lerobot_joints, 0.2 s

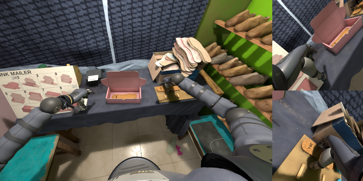R joints 37 47 -47 89 30 -61 35, 605 -334 778, -1 -13 -99, 100 -2 0, 53, tips 15 0 125, 15 93 125, 6 44 75, -10 40 66, -21 39 60. L joints 21 52 -34 113 45 -45 14, 540 211 847, 23 -14 -96, -84 46 -27, 61, tips 15 5 124, 15 -99 126, 6 -44 75, -10 -40 66, -21 -39 59. Torso joints 670. Base. Head -10 50. Camera 126 -14 1378, 63 -11 -77, -17 -98 0
{"right_j1.pos": 36.9, "right_j2.pos": 47.0, "right_j3.pos": -46.6, "right_j4.pos": 89.3, "right_j5.pos": 30.3, "right_j6.pos": -61.4, "right_j7.pos": 35.1, "right_grip.pos": 56, "right_thumb_x.pos": 15.1, "right_thumb_y.pos": 0.2, "right_thumb_z.pos": 124.7, "right_index_x.pos": 15.1, "right_index_y.pos": 93.5, "right_index_z.pos": 125.5, "right_middle_x.pos": 6.5, "right_middle_y.pos": 43.7, "right_middle_z.pos": 74.5, "right_ring_x.pos": -9.9, "right_ring_y.pos": 40.3, "right_ring_z.pos": 66.0, "right_little_x.pos": -21.3, "right_little_y.pos": 39.1, "right_little_z.pos": 59.6, "left_j1.pos": 21.4, "left_j2.pos": 52.5, "left_j3.pos": -34.0, "left_j4.pos": 112.7, "left_j5.pos": 44.6, "left_j6.pos": -44.8, "left_j7.pos": 13.8, "left_grip.pos": 64, "left_thumb_x.pos": 15.2, "left_thumb_y.pos": 4.9, "left_thumb_z.pos": 124.4, "left_index_x.pos": 15.1, "left_index_y.pos": -98.8, "left_index_z.pos": 125.6, "left_middle_x.pos": 6.0, "left_middle_y.pos": -43.9, "left_middle_z.pos": 74.7, "left_ring_x.pos": -9.7, "left_ring_y.pos": -39.8, "left_ring_z.pos": 65.7, "left_little_x.pos": -21.3, "left_little_y.pos": -38.7, "left_little_z.pos": 59.3, "t1.pos": 670.5, "forward.pos": 0.0, "left.pos": 0.0, "turn_left.pos": 0.0, "pan.pos": -10.1, "tilt.pos": 49.9}

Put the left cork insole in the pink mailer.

{"right_j1.pos": 36.7, "right_j2.pos": 46.9, "right_j3.pos": -46.6, "right_j4.pos": 89.0, "right_j5.pos": 29.9, "right_j6.pos": -60.9, "right_j7.pos": 35.2, "right_grip.pos": 56, "right_thumb_x.pos": 15.2, "right_thumb_y.pos": -0.2, "right_thumb_z.pos": 124.4, "right_index_x.pos": 15.1, "right_index_y.pos": 93.6, "right_index_z.pos": 125.5, "right_middle_x.pos": 6.5, "right_middle_y.pos": 43.7, "right_middle_z.pos": 74.9, "right_ring_x.pos": -10.1, "right_ring_y.pos": 40.3, "right_ring_z.pos": 66.7, "right_little_x.pos": -20.5, "right_little_y.pos": 38.7, "right_little_z.pos": 59.7, "left_j1.pos": 21.4, "left_j2.pos": 52.5, "left_j3.pos": -33.9, "left_j4.pos": 112.8, "left_j5.pos": 44.6, "left_j6.pos": -44.8, "left_j7.pos": 13.8, "left_grip.pos": 64, "left_thumb_x.pos": 14.7, "left_thumb_y.pos": 4.6, "left_thumb_z.pos": 124.4, "left_index_x.pos": 15.1, "left_index_y.pos": -98.7, "left_index_z.pos": 125.7, "left_middle_x.pos": 6.0, "left_middle_y.pos": -44.0, "left_middle_z.pos": 74.8, "left_ring_x.pos": -9.8, "left_ring_y.pos": -39.8, "left_ring_z.pos": 65.7, "left_little_x.pos": -20.9, "left_little_y.pos": -38.7, "left_little_z.pos": 59.9, "t1.pos": 670.4, "forward.pos": 0.0, "left.pos": 0.0, "turn_left.pos": 0.0, "pan.pos": -10.1, "tilt.pos": 49.9}
